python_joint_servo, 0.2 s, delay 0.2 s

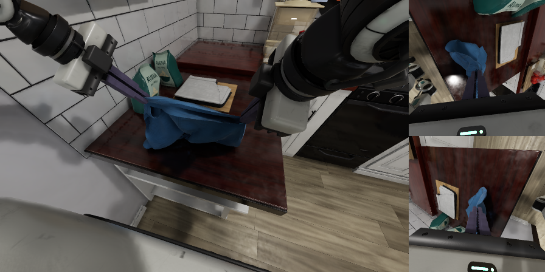R joints 119 29 -89 123 -92 79 -173, 420 -18 1104, 50 21 -84, -86 5 -50, 3. L joints -14 106 36 126 107 -66 -51, 435 275 1102, 47 -26 -84, 87 -5 50, 5. Torso joints 358. Base. Head 14 49. Camera 146 19 1324, 64 16 -75, 25 -97 0
right.servo_j([2.078, 0.502, -1.552, 2.149, -1.605, 1.377, -3.014])
right.gripper.move(0.003)
left.servo_j([-0.239, 1.853, 0.626, 2.191, 1.861, -1.158, -0.897])
left.gripper.move(0.005)
torso.move(0.358)
base.move(0.000, 0.000, 0.000)
head.move(0.249, 0.848)

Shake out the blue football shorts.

right.servo_j([2.084, 0.501, -1.560, 2.146, -1.598, 1.402, -3.009])
left.servo_j([-0.236, 1.855, 0.623, 2.187, 1.846, -1.171, -0.891])
head.move(0.250, 0.846)
